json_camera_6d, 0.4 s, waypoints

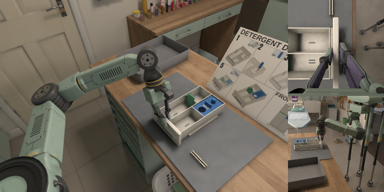R 81 90 681, 28 87 40, -84 43 -34, 16. Camera 1429, -8 -71 -70
{"arm": {"position": [0.081, 0.090, 0.681], "rotation": [0.469, 0.234, -0.851, -0.837, 0.427, -0.344], "gripper": 0.016}}

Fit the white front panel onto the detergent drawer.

{"arm": {"position": [0.080, 0.080, 0.671], "rotation": [0.470, 0.234, -0.851, -0.837, 0.425, -0.345], "gripper": 0.028}}
